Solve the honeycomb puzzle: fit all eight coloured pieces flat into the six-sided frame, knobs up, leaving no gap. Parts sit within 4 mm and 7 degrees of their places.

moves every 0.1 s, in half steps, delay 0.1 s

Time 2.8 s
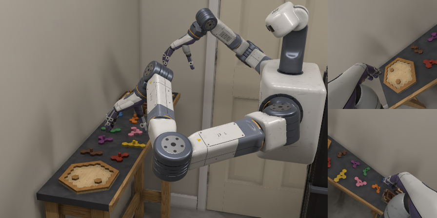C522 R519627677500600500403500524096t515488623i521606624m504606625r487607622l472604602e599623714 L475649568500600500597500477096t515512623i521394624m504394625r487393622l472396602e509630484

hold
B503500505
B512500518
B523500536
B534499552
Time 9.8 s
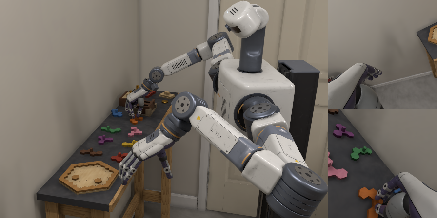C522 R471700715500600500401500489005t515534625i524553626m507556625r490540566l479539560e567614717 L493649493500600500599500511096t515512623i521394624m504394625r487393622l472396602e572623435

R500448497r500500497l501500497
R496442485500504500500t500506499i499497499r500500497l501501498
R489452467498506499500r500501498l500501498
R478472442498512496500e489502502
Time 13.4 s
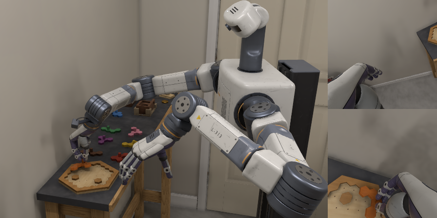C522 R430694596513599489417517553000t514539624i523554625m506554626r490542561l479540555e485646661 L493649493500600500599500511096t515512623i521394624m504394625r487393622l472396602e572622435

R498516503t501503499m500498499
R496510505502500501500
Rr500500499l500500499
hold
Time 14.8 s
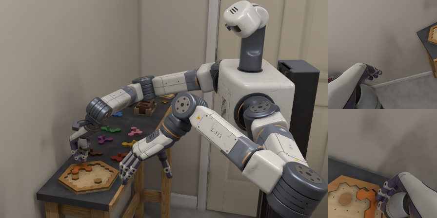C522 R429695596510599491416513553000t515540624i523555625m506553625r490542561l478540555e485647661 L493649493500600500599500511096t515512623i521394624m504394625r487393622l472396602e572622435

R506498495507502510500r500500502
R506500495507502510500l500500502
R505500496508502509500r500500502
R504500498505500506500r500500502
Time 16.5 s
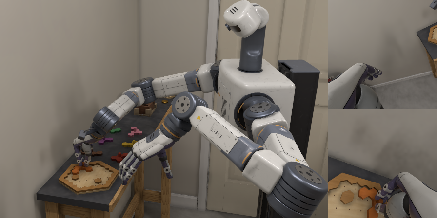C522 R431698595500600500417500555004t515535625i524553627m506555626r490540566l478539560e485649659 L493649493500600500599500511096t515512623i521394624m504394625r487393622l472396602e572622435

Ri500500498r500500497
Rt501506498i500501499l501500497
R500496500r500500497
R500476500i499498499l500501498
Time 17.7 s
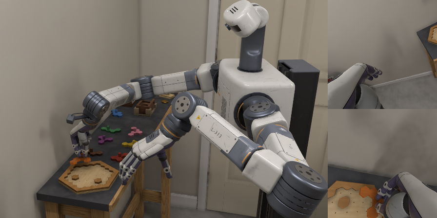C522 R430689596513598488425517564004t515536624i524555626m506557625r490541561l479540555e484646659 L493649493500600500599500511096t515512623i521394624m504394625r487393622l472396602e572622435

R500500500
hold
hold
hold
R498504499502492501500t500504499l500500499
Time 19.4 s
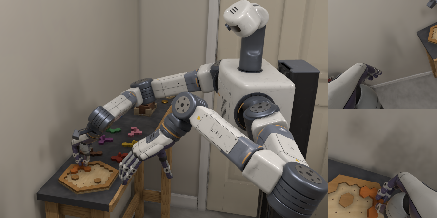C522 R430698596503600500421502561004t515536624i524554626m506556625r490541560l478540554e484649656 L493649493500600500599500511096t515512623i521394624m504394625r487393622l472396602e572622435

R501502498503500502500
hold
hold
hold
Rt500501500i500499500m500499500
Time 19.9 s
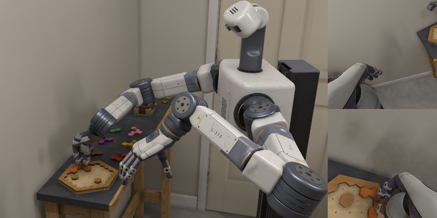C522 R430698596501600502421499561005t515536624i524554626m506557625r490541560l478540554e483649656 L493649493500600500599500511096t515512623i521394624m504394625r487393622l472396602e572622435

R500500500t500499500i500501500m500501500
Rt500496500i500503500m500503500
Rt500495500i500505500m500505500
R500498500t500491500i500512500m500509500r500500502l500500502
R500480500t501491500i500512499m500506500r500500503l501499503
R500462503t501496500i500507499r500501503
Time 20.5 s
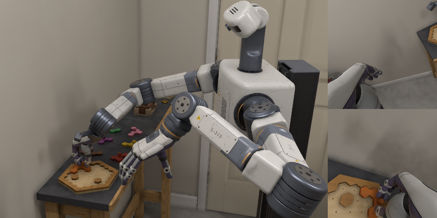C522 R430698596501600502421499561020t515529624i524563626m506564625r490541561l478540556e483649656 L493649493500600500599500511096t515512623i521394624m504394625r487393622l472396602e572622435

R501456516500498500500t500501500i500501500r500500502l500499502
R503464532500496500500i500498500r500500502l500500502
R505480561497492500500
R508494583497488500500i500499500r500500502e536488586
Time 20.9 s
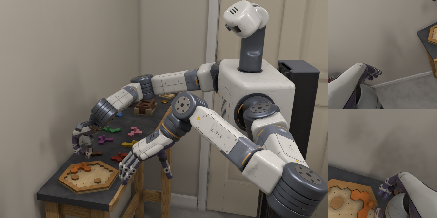C522 R431690600501600502419499559023t515528624i524566625m506566625r490541564l479539559e484645659 L493649492500600500599500511096t515512623i521394624m504394625r487393622l472396602e572622435

R509502599497486500500r500499501l500500501e548486597
R510504602499486502500e554486595
R509514586499488502500e552492578
R507524565500492500500
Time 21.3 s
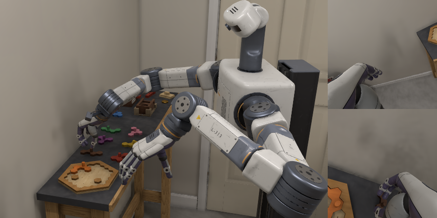C522 R432690620500600501414499551022t515528624i524566625m506566625r490540566l479539560e493643678 L493649493500600500599500511096t515512623i521394624m504394625r487393622l472396602e572622435

R505528541498494499500
R501524518
R501514506
hold
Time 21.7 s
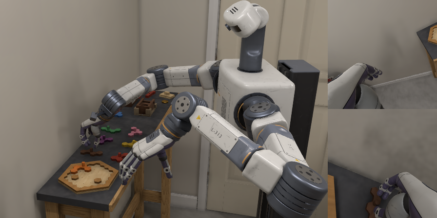C522 R433695627500600500412500548022t515528624i524566625m506566625r490540566l478539560e499643687 L493649493500600500599500511096t515512623i521394624m504394625r487393622l472396602e572622435

hold
hold
R500512500t500505500i500496500m500495500
R498524499
R498524499t500505500i500496500m500495500
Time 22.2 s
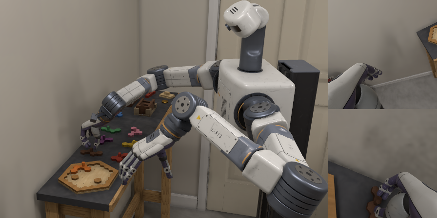C522 R433697627500600500412500548018t515531624i524564625m506563625r490540566l478539560e499644687 L493649493500600500599500511096t515512623i521394624m504394625r487393622l472396602e572622435

R500514500t500505500i500496500m500495500
Rt500504500i500496500m500495500
R500502500t500505500i500495500m500495500
Rt500505500i500495500m500495500
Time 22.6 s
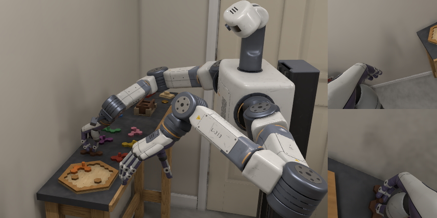C522 R433700627500600500412500548007t515536625i524559625m506557625r490540566l478539560e500645686 L493649493500600500599500511096t515512623i521394624m504394625r487393622l472396602e572622435

Rt500500499i500495500m500500499
Rt500504499i500499500m500498499
R500496500t501507498i499499499m500497499r500500498l500500498
R500474500i499500499m500497499r500500497l501500497
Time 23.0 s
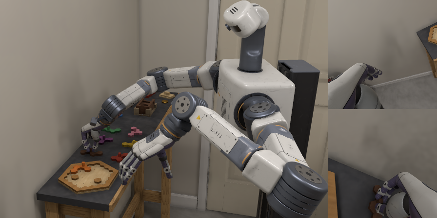C522 R433700627500600500412500548005t515536625i524556626m506556625r490540566l478539560e499645686 L493649493500600500599500511096t515512623i521394624m504394625r487393622l472396602e572622435

R501448498502502501500t501506498i499498499
R502442487503508500500r499501498l501501498
R505452474502518497500t500504499r499501498
R504474454503532492500e451494439
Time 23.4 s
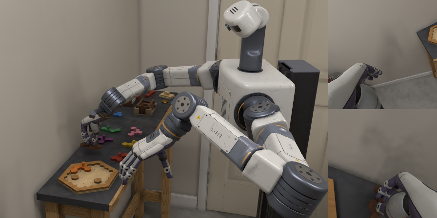C522 R433690626500600501414500552004t516537624i524557626m506556625r490541562l479540556e498643686 L493649493500600500599500511096t515512623i521394624m504394625r487393622l472396602e572622435

R506490435506546492500e438500409
R509500420510554490500e432492387
R513502415513558490500e433466379
R511500414514560491500e436426368
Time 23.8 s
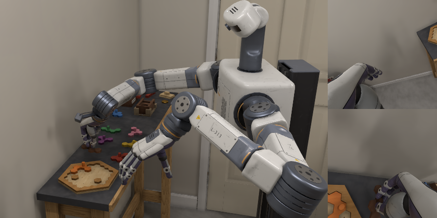C522 R436688612507600504436501577004t515537625i524557626m506556625r490541561l479540556e487642669 L493649493500600500599500511096t515512623i521394624m504394625r488393622l472396602e572622435

R511500418513560492500t499506498r500500499l500500499e448410365
R510502423514558495500e467424366
R508506432514550495500r500501499l500500499e484450377
R506506448511536496500m500497499r500501499e495470402
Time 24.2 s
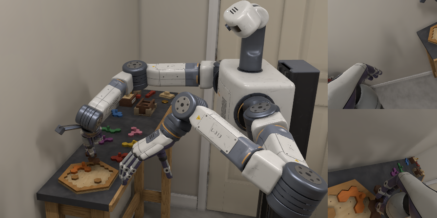C522 R438689596514598510474494596004t515537624i524557626m506556625r490541561l479540555e476627641 L493649493500600500599500511096t515512623i521394624m504394625r488393622l472396602e572622435

R504504468505524496500e501488441
R502502487e500496473
hold
hold
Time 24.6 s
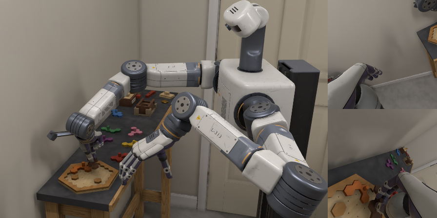C522 R439690590518598511488491599004t515538624i524557626m506556626r490542560l478540555e476623626 L493649493500600500599500511096t515512623i521394624m504394625r487393622l472396602e572622435

hold
hold
R500504497502492497500e498492489
R500508497506486492500e504486478
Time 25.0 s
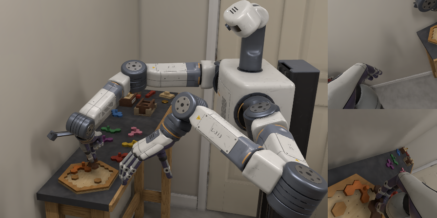C522 R439690590518598511487491599004t515538624i524557626m506556626r490542560l478540555e476623626 L493649493500600500599500511096t515512623i521394624m504394625r487393622l472396602e572622435

R500518497505488494500e501496481
R498528499e502512491
R500530500e501516496
R499522502
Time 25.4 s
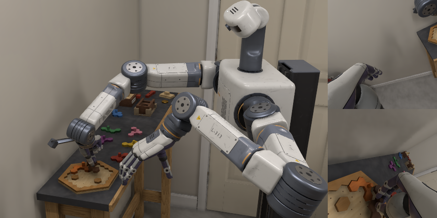C522 R439694589521597515480489597004t515538624i524557626m506556626r490542560l478540555e476623623 L493649492500600500599500511096t515512623i521394624m504394625r487393622l472396602e572622435

R497512498
R495506496
R498504499498500506500
R503504502493500512500
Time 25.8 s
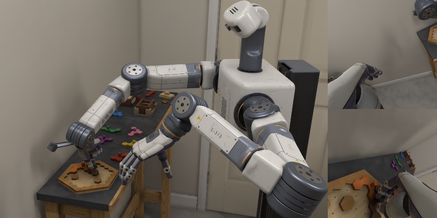C522 R439697589520597515480489597004t515538624i524557626m506556626r490542560l478540555e477625622 L493649493500600500599500511096t515512623i521394624m504394625r487393622l472396602e572622435

R505504504490500517500
R506504505489500519500
R505506506490500517500
R504506505489500514500
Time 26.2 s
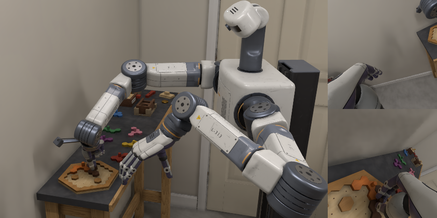C522 R439698590508599508481494598004t515538624i524557626m506556626r490542560l478540555e476623628 L493649493500600500599500511096t515512623i521394624m504394625r487393622l472396602e572622435

R503504502493500510500
hold
hold
Rt500503499
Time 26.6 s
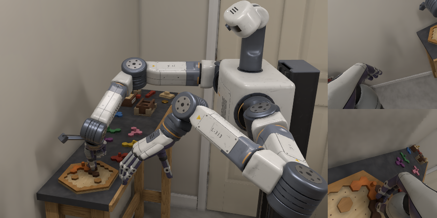C522 R440698590502600504481497598004t515538624i524557626m506556626r490542560l478540555e476623633 L493649493500600500599500511096t515512623i521394624m504394625r487393622l472396602e572622435

R500500500t500501500i500499500m500499500
Rt500499500i500501500m500501500
Rt500497500i500503500m500503500
Rt500495500i500506500m500506500
R500498500t500491500i500509500m500510500r500500502l500500502
R500480500t500491500i500505500m500507500r500498503l500499503
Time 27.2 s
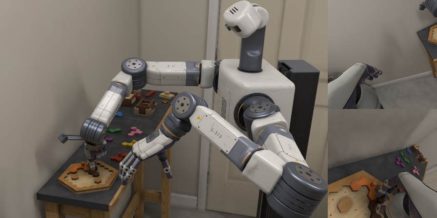C522 R440698590503600504481497598012t515534624i524562626m506561626r490542560l478540555e476623633 L493649493500600500599500511096t515512623i521394624m504394625r488393622l472396602e572622435

R500462503r500498503l500499504
R508458513t500499500m500500499r500499503e501466516
R517466527500502500500e504454528
R532480548t500502500r500500502l501500501e507456548
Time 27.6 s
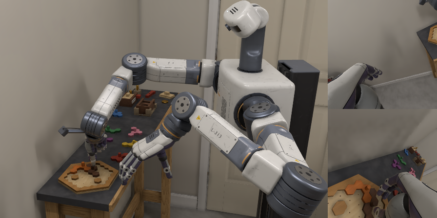C522 R441691592503600504482497598024t515527624i524565626m506566625r490540564l478539559e476618635 L493649493500600500599500511096t515512623i521394624m504394625r487393622l472396602e572622435

R543492569500504500500e513468574
R553500584497504500500e516484589
R555500590497504500500e523486594
R558500593
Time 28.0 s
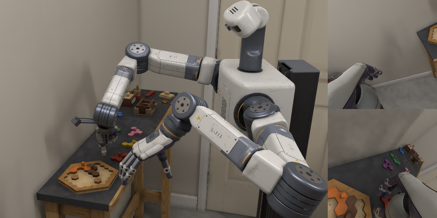C522 R450689606502600502484498599022t515528624i524565626m506566625r490540566l479539560e478612648 L493649493500600500599500511096t515512623i521394624m504394625r487393622l472396602e572622435

R558500593500504500500
R558498590499504502500
R558500590499504502500
R558502590499504502500e555494590
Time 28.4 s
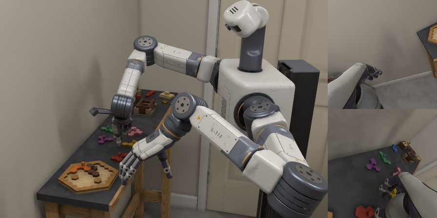C522 R462689626500600501486499599022t515528624i524565626m506566625r490540566l479539560e485610669 L493649493500600500599500511096t515512623i521394624m504394625r487393622l472396602e572622435

R556506589500504500500e558500583
R547516574500504500500e554520572
R536524556e542524554
R521528533
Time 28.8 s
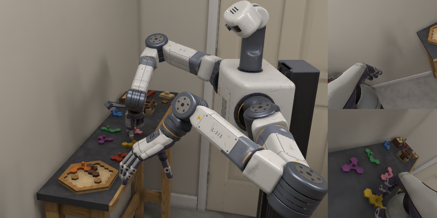C522 R472692643500600500489500599022t515528624i524565626m506566625r490540566l479539560e497611687 L493649493500600500599500511096t515512623i521394624m504394625r487393622l472396602e572622435

R509522514500500500500
R502514504
hold
hold
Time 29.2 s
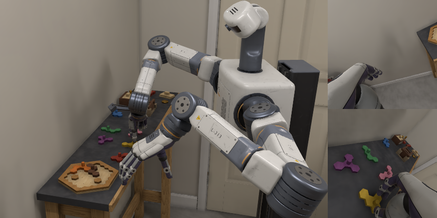C522 R474696646500600500489500599022t515528624i524565626m506566625r490540566l479539560e500614691 L493649493500600500599500511096t515512623i521394624m504394625r487393622l472396602e572623435

hold
R498512499t500505500i500494500m500496501
R498524499
R500524500t500505500i500494500m500495500
R500514500t500505500i500494500m500494500
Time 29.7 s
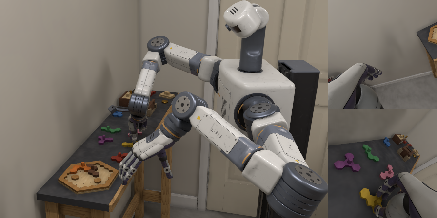C522 R474698646500600500489500599015t515532625i524561626m506563626r490540566l479539560e499615690 L493649493500600500599500511096t515512623i521394624m504394625r487393622l472396602e572623435

Rt500505500i500494500m500494500
Rt500505500i500493500m500494500
Rt500501499i500496499m500499499
Rt500505498i499497498m500497498r500501499l500500499
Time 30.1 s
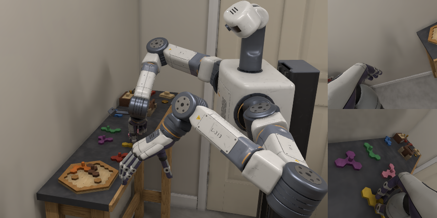C522 R474700646500600500489500599005t515536625i524555626m506557626r490540566l479539560e499616690 L493649493500600500599500511096t515512623i521394624m504394625r487393622l472396602e572623435

Rt501506497r500501498l500500498
R502496501t501507498r500500497l500500497
R502472501r500500497
R498448499i499497499m500497499r500500497l501501497
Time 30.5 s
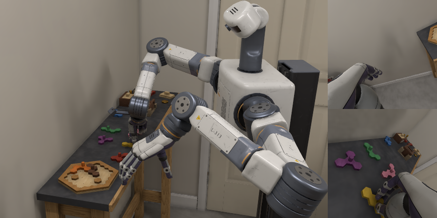C522 R474699646500600500489500599004t515537624i524554625m506557625r490540564l479539558e499616690 L493649493500600500599500511096t515512623i521394624m504394625r487393622l472396602e572623435

R496442492500492500500
R493452485499480502500e508470503
R487472473499462502500t501505499r500501499l500501499
R482490464498448503500
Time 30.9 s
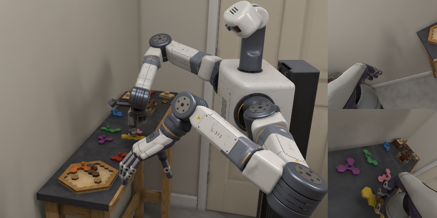C522 R473689645499600500482500598004t515537624i524555625m507557626r490540561l479540555e501611692 L493649493500600500599500511096t515512623i521394624m504394625r487393622l472396602e572622435

R479500457499438504500
R477500453498434506500e498492493
R477500451500432507500e500490497
R477500451500432507500
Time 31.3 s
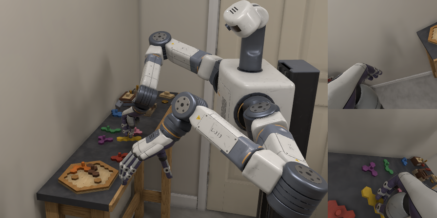C522 R469688636497600498444500583004t515537624i524555625m507557626r490541560l479541554e500609690 L493649493500600500599500511096t515512623i521394624m504394625r487393622l472396602e572622435

R477500451500432507500e510516513
R476500452500432507500e516522519
R477500453501432508500
R477500453501432508500e519522519
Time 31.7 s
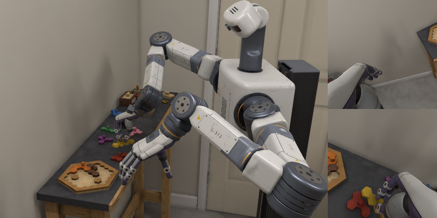C522 R464688625494600496411496546004t515537624i524555625m507557626r490541560l479541554e502610692 L493649493500600500599500511096t515512623i521394624m504394625r487393622l472396602e572622435

R476500452501432508500
R476500452503432510500
R477500453503434510500
R477500453503434510500
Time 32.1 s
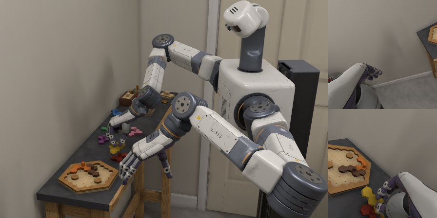C522 R459688615490599495401490499004t515537624i524555625m507557626r490541560l479541554e504613695 L493649493500600500599500511096t515512623i521394624m504394625r487393622l472396602e572622435

R474500454503432510500
R474500454504432511500
R476500452504432511500e486492485
R476500452504434511500e481492481
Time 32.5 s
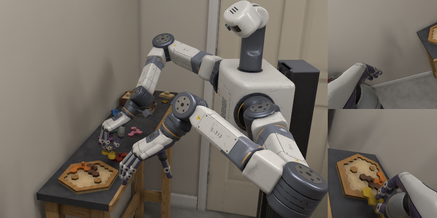C522 R455688605486599493414484452004t515537624i524555625m507557626r490541560l479541554e504612695 L493649493500600500599500511096t515512623i521394624m504394625r487393622l472396602e572622435

R476502455506438509500e473484470
R480506460504446508500e471476466
R484506471502460507500e475474467
R489506482502474504500e482482474
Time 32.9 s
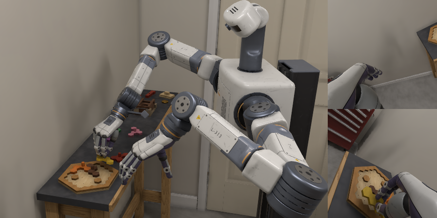C522 R450689596483598490445482419004t515537624i524555625m507557626r490541560l479541554e499608689 L493649493500600500599500511096t515512623i521394624m504394625r487393622l472396602e572622435

R493502492500488503500e491488486
Re496498495
hold
hold
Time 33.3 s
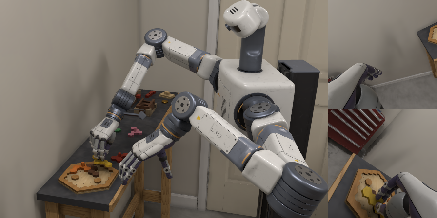C522 R449689593482598489455482412004t515537624i524555625m507557626r490541560l479541554e496606685 L493649493500600500599500511096t515512623i521394624m504394625r487393622l472396602e572622435

hold
R503510500501498506500
R504520501502496511500
R503526502501496508500
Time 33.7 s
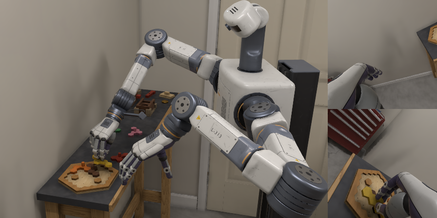C522 R449690593481598489456481412004t515537624i524555625m507557626r490541560l479541554e497607686 L493649493500600500599500511096t515512623i521394624m504394625r487393622l472396602e572622435

R500522500
R498518499
R500516500
R503510502
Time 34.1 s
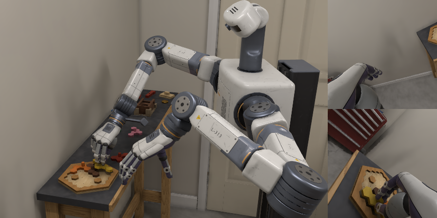C522 R449695593477597489458480411004t515537624i524555625m507557626r490541560l479541554e497614687 L493649493500600500599500511096t515512623i521394624m504394625r487393622l472396602e572622435

R506504505
R504504501504500495500
R498506499507500488500t500506498i500498499m499496498e480468470
R494508495510500483500e474454458
